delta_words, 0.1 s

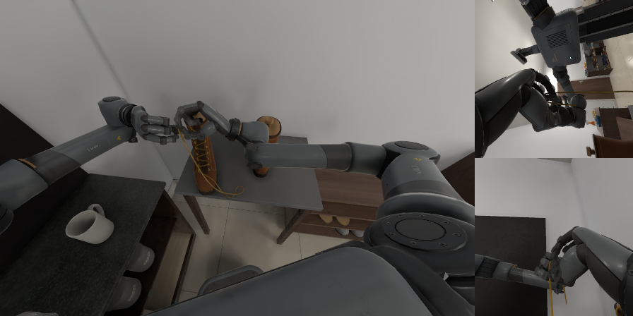R -154 258 321, -92 18 -34, -33 -83 44, 0, tips 17 39 108, 24 50 109, 6 45 65, -13 42 58. L -162 293 339, 96 26 10, -21 43 88, 4, tips 18 -32 107, 25 -61 109, 6 -44 75, -13 -41 66. Base. Camera 630, 0 76 65, 100 0 0

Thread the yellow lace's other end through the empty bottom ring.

R right 0 open 1t501504499i500496498m500500500r500500500 L right 10 down 3 away 1 cw 2 open 1t500500500i500500500m500499500r500500500 B500500500
